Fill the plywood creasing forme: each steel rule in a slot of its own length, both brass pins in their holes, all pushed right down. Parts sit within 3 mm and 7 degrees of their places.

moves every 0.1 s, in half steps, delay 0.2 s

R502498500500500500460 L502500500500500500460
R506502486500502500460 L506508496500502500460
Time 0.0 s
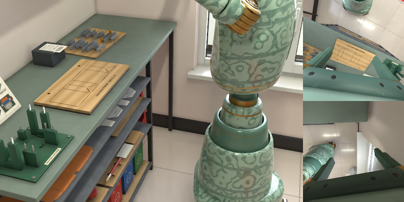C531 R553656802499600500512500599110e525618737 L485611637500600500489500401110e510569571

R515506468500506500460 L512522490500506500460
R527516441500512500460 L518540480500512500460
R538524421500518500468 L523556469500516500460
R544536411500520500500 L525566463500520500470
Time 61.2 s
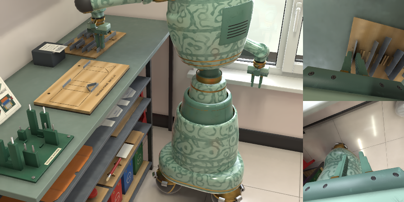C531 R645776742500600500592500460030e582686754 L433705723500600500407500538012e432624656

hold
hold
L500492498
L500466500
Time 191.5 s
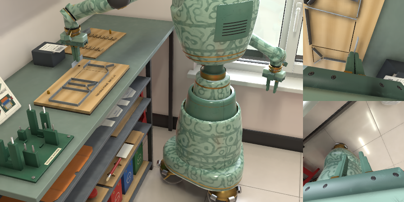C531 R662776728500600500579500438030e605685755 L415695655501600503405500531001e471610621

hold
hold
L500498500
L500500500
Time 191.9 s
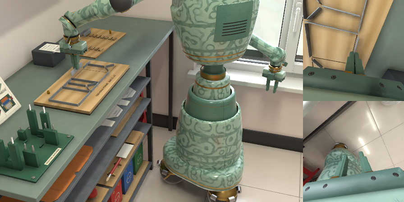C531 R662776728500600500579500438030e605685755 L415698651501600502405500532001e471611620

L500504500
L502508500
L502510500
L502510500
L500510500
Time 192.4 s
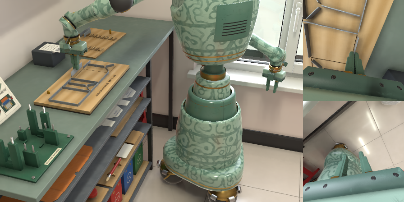C531 R662776728500600500579500438030e605685755 L415700651501600502405500532001e471612620

L500510500498500500500
L500510500
L500512500
L500512502498500502500
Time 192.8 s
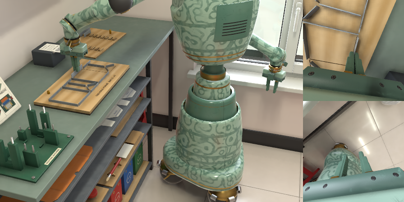C531 R662776728500600500579500438030e605685755 L415702651501600502405501531001e470613621

L500512500496500502500
L500510500
L500510500
L500510500
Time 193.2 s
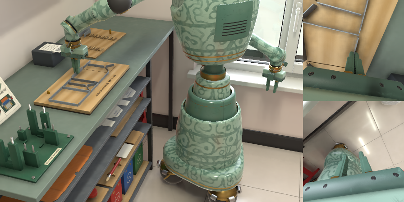C531 R662776728500600500579500438030e605685755 L415705651500600500405500531001e469613622

hold
hold
L500500500
hold
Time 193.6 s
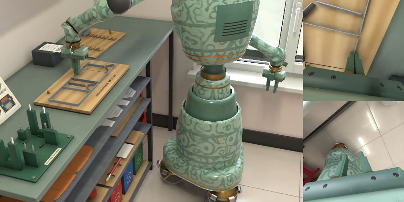C531 R662776728500600500579500438030e605685755 L415706651500600500405500531001e469614622

hold
hold
L498500500500500500511
hold
hold
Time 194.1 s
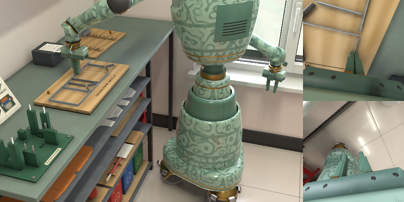C531 R662776728500600500579500438030e605685755 L415706651500600500405500531001e469613622

hold
L502496500
L502482500
L504468506500500500512
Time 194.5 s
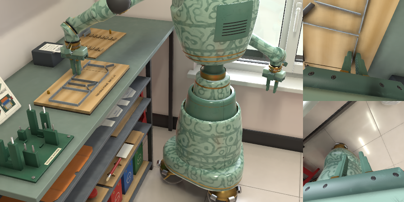C531 R662776728500600500579500438030e605685755 L415706651500600500405500531012e469613622

L511456538
L518454574e486474510
L520464598e472482521
L522476606e463488529
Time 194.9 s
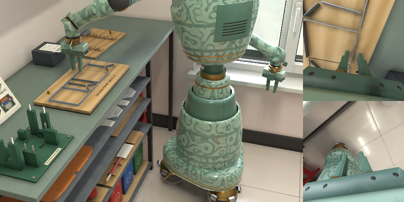C531 R662776728500600500579500438030e605685755 L416698656500600500405500531024e468609622

L523484608e455496535
L523488608
L523492608
L525496607
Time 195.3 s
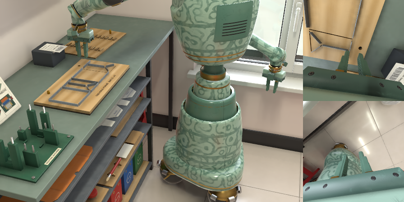C531 R662775729500600500579500438030e605685755 L420694678500600499405500531024e459607629

L525496607e447518561
L525496607
L523496608
L525498609
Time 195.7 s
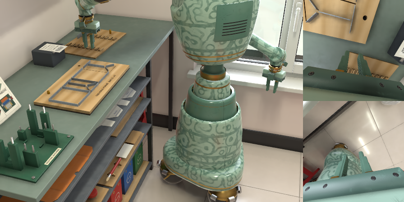C531 R662776728500600500579500438030e605685755 L425693701500600499405500531024e448609642

L523500608
L523500608
L525500607
L525500607
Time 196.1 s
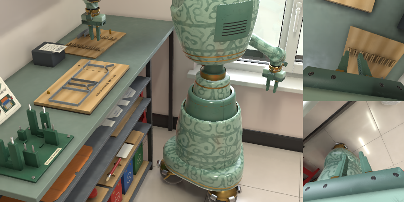C531 R662776729500600500579500438030e605685755 L429693724500600499405500531024e438614660

L522502606
L523502608e486514602
L525506607e494512604
L523506608
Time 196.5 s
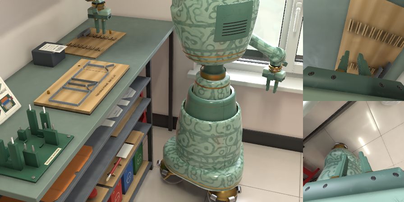C531 R662776729500600500579500438030e605685755 L433693744500600499405500531024e434617675

L524514605
L522520600
L518524578
L511524550
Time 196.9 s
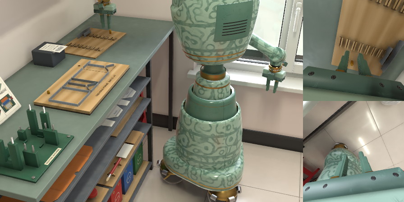C531 R662776728500600500579500438030e606685755 L438695766500600499405500531024e434621698

L505516522
L500506506
hold
hold
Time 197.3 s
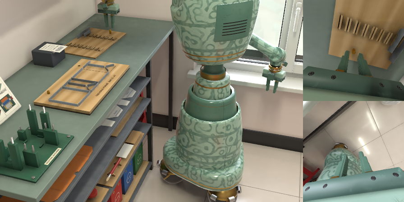C531 R662776729500600500579500438030e605685755 L440700779500600499405500531024e437624710

L500522500
L500540500
L500532500
hold
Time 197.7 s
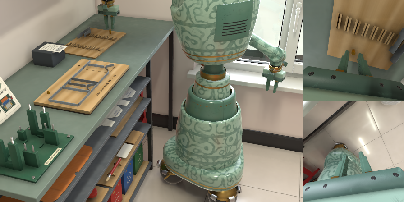C531 R662776728500600500579500438030e606685755 L440704779500600500405500531024e438626711

hold
L500498498500500500476
hold
hold
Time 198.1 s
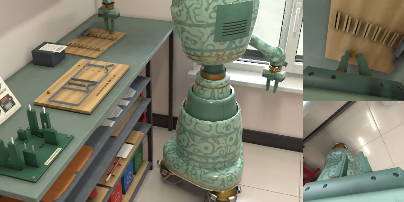C531 R662776728500600500579500438030e605685755 L440705779500600500405500531011e438627711

hold
L500494500
L500468500
L500442500
L500452500
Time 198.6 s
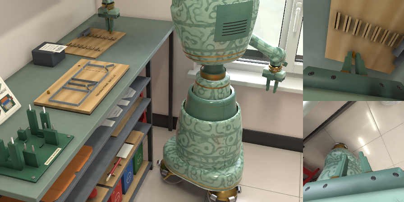C531 R662776729500600500579500438030e605685755 L440705779500600500405500531011e438627711

L502480500500500500500
hold
hold
L493484478
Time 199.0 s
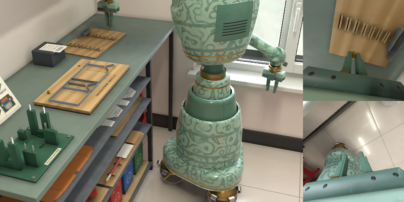C531 R662776729500600500579500438030e606685755 L440697779500600500405500531011e437623709

L487468454
L480466426
L476476409
L474484397
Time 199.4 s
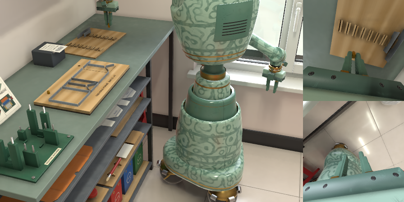C531 R662776729500600500579500438030e605685755 L439694774500600500405500531011e435622704

L474488395
L474492397
L472496395
L472498395500500500500
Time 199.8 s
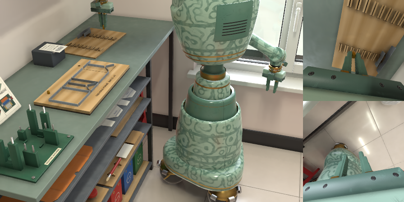C531 R662776728500600500579500438030e606685755 L433690752500600500405500531011e434617679

L472498395
L474498397
L474500397e532486413
L474502397
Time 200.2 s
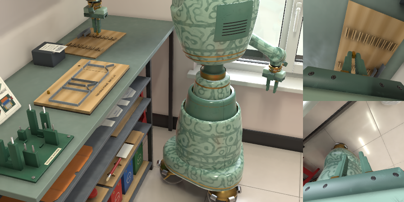C531 R662776728500600500579500438030e606685755 L427689730500600501405499531011e439613659

L472502399
L472504397
L474506397e545490437
L474510397e545494443
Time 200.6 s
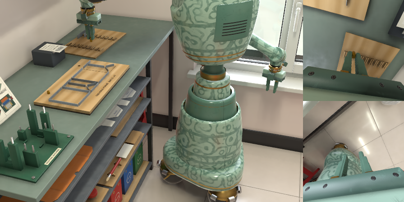C531 R662776728500600500579500438030e605685755 L422690708500600501405500531011e447610643

L472512399e545498447
L472520399500500500500
L474526407
L482532428
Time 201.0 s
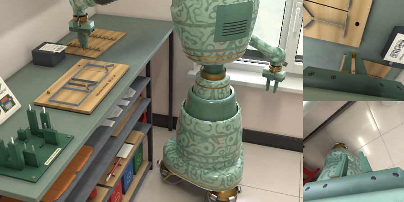C531 R662776729500600500579500438030e606685755 L417692687500600501405500531011e457609631

L489532456
L494522480
hold
hold
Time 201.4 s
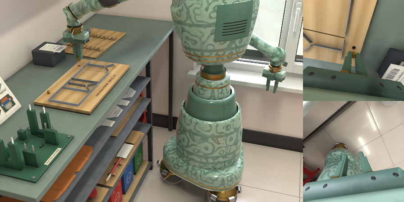C531 R662776728500600500579500438030e606685755 L413699673500600501405500531011e459610629

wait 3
L502498502
hold
hold
L500500500
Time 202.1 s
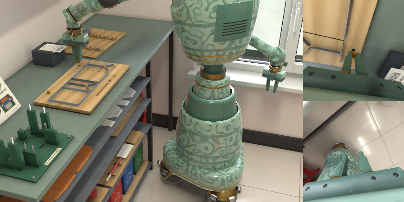C531 R662776728500600500579500438030e606685755 L414699673500600501405500531011e459610629

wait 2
L500504500e502508498
L500508500
L500510498
L500512500
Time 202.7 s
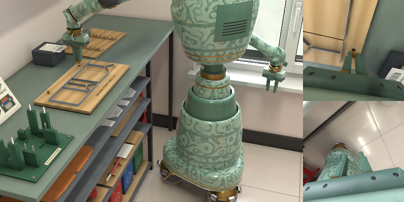C531 R662776728500600500579500438030e606685755 L413700673500600501405500531011e459611629

L500512500
L500510500
L500510500
L500510500
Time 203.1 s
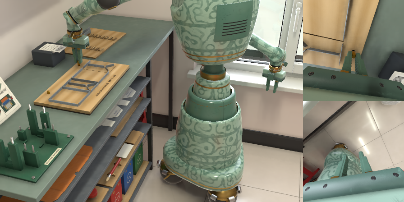C531 R662776728500600500579500438030e606685755 L413702673500600501405500531011e459612630

L500512500
L500512500
L500510500
L500510500
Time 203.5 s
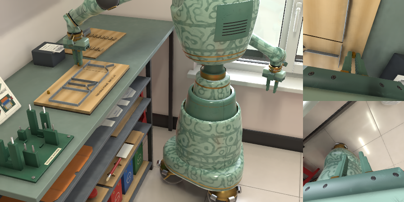C531 R662776728500600500579500438030e606685755 L413705673500600501405500531011e458612631

hold
L500506500
hold
L500500500
hold
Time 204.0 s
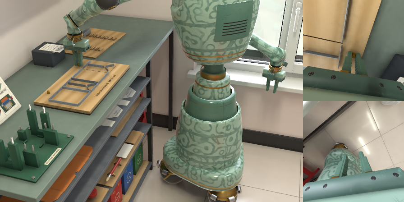C531 R662776728500600500579500438030e606685755 L413706673500600501405500531011e457612631

hold
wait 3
L500500500500500500513
hold
hold
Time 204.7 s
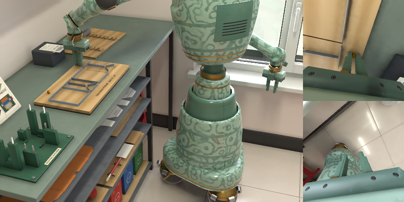C531 R662776728500600500579500438030e606685755 L413706673500600501405500531011e457612631

hold
L502496500
L502478500
L500460508500500500488
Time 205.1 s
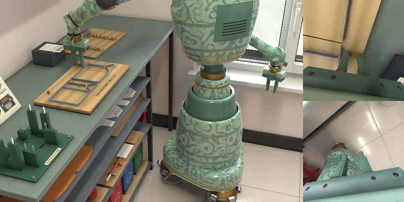C531 R662776728500600500579500438030e606685755 L413706673500600501405500531024e457612631

L499452538
L498456572500502500500
L496466594e463502539
L498478602e455510551
